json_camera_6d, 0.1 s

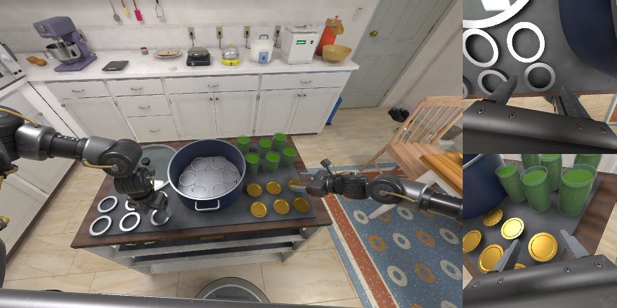R 292 118 729, -56 6 82, 68 -54 50, 79. L -280 216 633, 0 68 74, 98 14 -12, 86. Camera 685, 0 -68 -73
{"right": {"position": [0.292, 0.118, 0.729], "rotation": [-0.474, -0.840, -0.265, 0.677, -0.540, 0.500], "gripper": 0.079}, "left": {"position": [-0.280, 0.216, 0.633], "rotation": [0.190, -0.723, 0.664, 0.982, 0.143, -0.125], "gripper": 0.086}}

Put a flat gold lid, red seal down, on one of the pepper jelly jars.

{"right": {"position": [0.291, 0.130, 0.743], "rotation": [-0.473, -0.840, -0.264, 0.677, -0.539, 0.501], "gripper": 0.079}, "left": {"position": [-0.280, 0.216, 0.633], "rotation": [0.190, -0.723, 0.664, 0.982, 0.143, -0.125], "gripper": 0.086}}
